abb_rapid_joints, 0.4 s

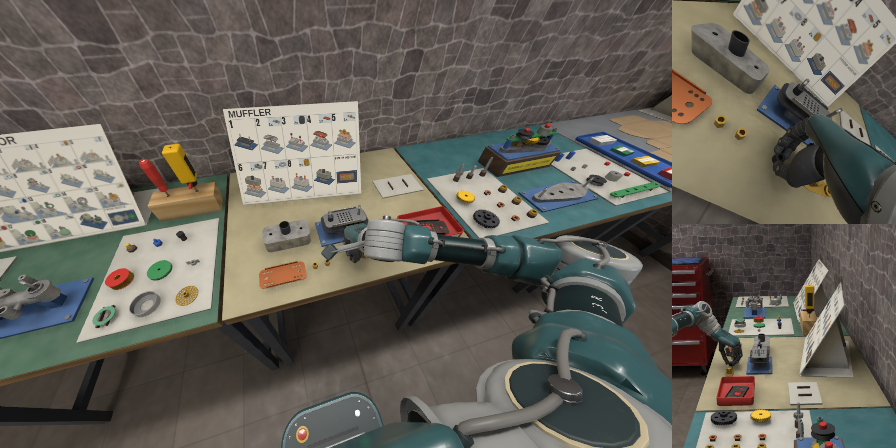R joints 48 63 -67 132 32 -76 70, 449 -167 20, 0 1 -100, 100 -2 0, 9, tips 15 34 124, 24 58 126, 7 58 125, -10 40 64, -21 39 58. Torso joints 689. Base. Head -16 49. Camera 128 -26 547, 63 -18 -75, -28 -96 0
MoveAbsJ [47.5,63.2,-66.7,132.2,31.9,-76.2,70.2], vmax, fine, tool0;
g_MoveTo 8.8;
Set_thumb [14.7,34.2,124.4];
Set_index [24.1,57.8,125.8];
Set_middle [6.6,58.2,125.3];
Set_ring [-9.6,40.1,64.0];
Set_little [-21.2,39.3,57.5];
Set_torso [688.7];
Set_base [0.0,0.0,0.0];
Set_head [-16.1,48.6];

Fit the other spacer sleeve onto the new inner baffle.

MoveAbsJ [50.7,63.8,-64.3,132.4,37.0,-78.0,67.9], vmax, fine, tool0;
g_MoveTo 0.0;
Set_thumb [15.7,41.7,122.3];
Set_index [23.2,54.1,124.8];
Set_middle [5.6,56.1,124.1];
Set_ring [-9.6,40.1,61.1];
Set_little [-21.2,39.8,54.8];
Set_head [-16.0,48.6];
